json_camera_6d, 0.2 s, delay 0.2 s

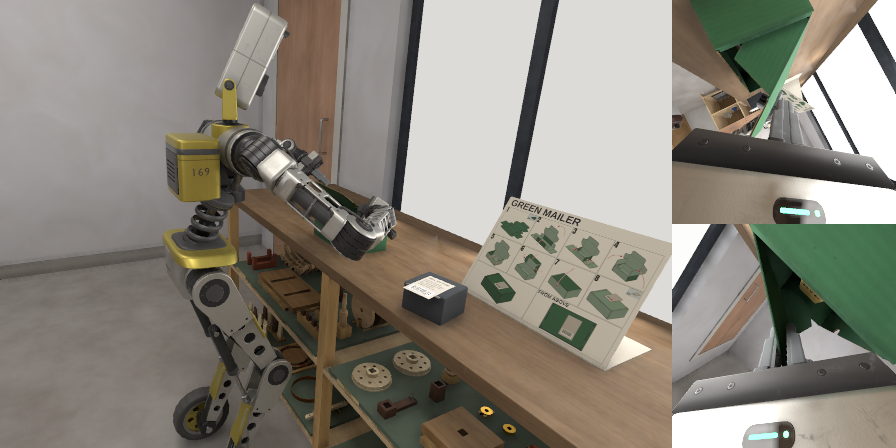R 88 -40 1473, -26 -10 96, -54 84 -6, 9. L -39 -156 1602, 68 66 -33, 73 -66 18, 0. Base. Camera 1330, 6 -95 -30
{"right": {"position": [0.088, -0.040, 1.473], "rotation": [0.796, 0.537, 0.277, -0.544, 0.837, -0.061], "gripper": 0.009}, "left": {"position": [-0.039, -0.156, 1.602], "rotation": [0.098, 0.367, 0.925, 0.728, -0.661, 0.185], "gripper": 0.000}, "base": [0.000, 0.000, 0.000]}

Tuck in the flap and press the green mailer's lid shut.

{"right": {"position": [0.089, -0.038, 1.473], "rotation": [0.791, 0.543, 0.281, -0.550, 0.833, -0.060], "gripper": 0.000}, "left": {"position": [-0.023, -0.164, 1.515], "rotation": [-0.154, 0.316, 0.936, 0.796, -0.522, 0.307], "gripper": 0.000}, "base": [0.000, 0.000, 0.000]}
